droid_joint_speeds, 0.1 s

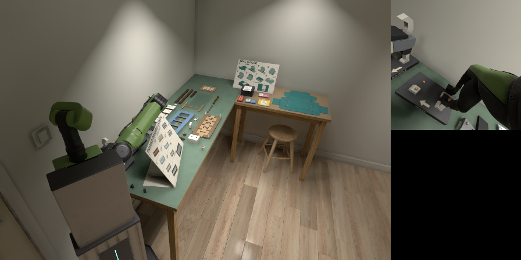R joints -42 122 78 39 97, 522 -451 124, 1 5 -100, 82 57 3, 12, tips 15 28 124, 15 66 126, 7 44 74, -10 40 66. Torso joints 609. Base. Camera -806 66 1072, 65 -50 -57, -60 -80 2

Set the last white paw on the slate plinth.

[0.15, 0.09, -0.26, 0.56, 0.15, 0.84, 0.000, -0.011, 0.000, 0.001, 0.011, -0.005, 0.000, 0.000, 0.000, 0.000, 0.000, 0.000, 0.000, 0.000, 0.000, 0.00]
